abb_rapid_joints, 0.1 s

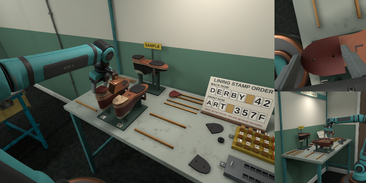R joints 13 -18 114 21 84 89, 481 -17 197, 9 34 -94, 97 -25 0, 72. Camera -123 -499 611, 78 34 -52, 36 -93 -7
MoveAbsJ [13.0,-18.0,114.0,20.6,83.7,89.4], vmax, fine, tool0;
g_MoveTo 71.5;

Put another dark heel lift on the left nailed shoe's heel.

MoveAbsJ [13.0,-17.8,114.1,20.4,83.9,89.5], vmax, fine, tool0;
g_MoveTo 60.6;
